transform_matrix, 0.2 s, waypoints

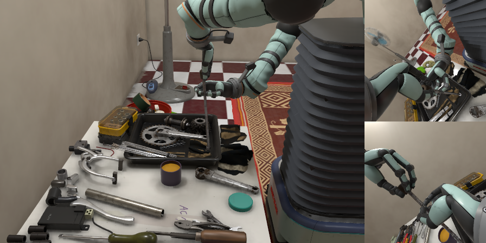R 492 81 605, 37 93 0, 93 -37 0, 0, tips 15 30 90, 16 44 92, 5 38 53. L 485 73 664, 0 1 -100, 13 99 1, 11, tips 13 -23 104, 17 -44 105, 3 -49 105. Camera 483 937 969, 7 -88 -46, -100 -8 0
right matrix: 0.000 0.927 0.374 0.492 0.001 -0.374 0.927 0.081 1.000 0.000 -0.001 0.605; gripper: 0.000; thumb: 0.015 0.030 0.090; index: 0.016 0.044 0.092; middle: 0.005 0.038 0.053
left matrix: -0.991 0.133 0.000 0.485 0.133 0.991 0.013 0.073 0.002 0.013 -1.000 0.664; gripper: 0.011; thumb: 0.013 -0.023 0.104; index: 0.017 -0.044 0.105; middle: 0.003 -0.049 0.105

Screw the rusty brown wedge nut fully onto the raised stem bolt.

right matrix: 0.000 0.927 0.374 0.492 0.001 -0.374 0.927 0.080 1.000 0.001 -0.001 0.605; thumb: 0.016 0.039 0.086; index: 0.017 0.036 0.086
left matrix: -0.823 0.568 -0.004 0.485 0.568 0.823 0.008 0.072 0.008 0.004 -1.000 0.665; gripper: 0.000; thumb: 0.014 -0.040 0.099; index: 0.017 -0.035 0.101; middle: 0.003 -0.042 0.102
